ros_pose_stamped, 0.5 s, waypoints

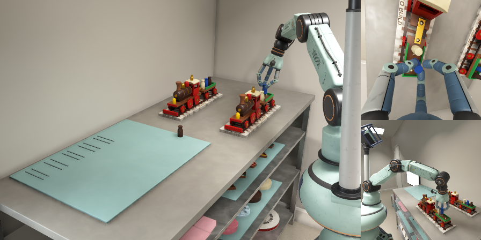R 426 -483 134, 23 23 -95, 95 -28 16, 15, tips 0 -16 146, 12 6 145, -14 9 146. Base. Camera -189 1202 683, 50 -78 -39, -84 -54 1
pose: {position: {x: 0.4263, y: -0.4834, z: 0.1340}, orientation: {x: -0.782, y: -0.601, z: -0.162, w: 0.021}}
gripper: {position: 0.0148}
thumb: {thumb_x: 0.0000, thumb_y: -0.0161, thumb_z: 0.1460}
index: {index_x: 0.0116, index_y: 0.0065, index_z: 0.1446}
middle: {middle_x: -0.0143, middle_y: 0.0088, middle_z: 0.1460}
base: {forward: 0.0000, left: 0.0000, turn_left: 0.000}

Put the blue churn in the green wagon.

pose: {position: {x: 0.4257, y: -0.4824, z: 0.1186}, orientation: {x: -0.781, y: -0.603, z: -0.161, w: 0.008}}
gripper: {position: 0.0005}
thumb: {thumb_x: 0.0000, thumb_y: -0.0143, thumb_z: 0.1448}
index: {index_x: 0.0113, index_y: 0.0063, index_z: 0.1445}
middle: {middle_x: -0.0118, middle_y: 0.0054, middle_z: 0.1444}
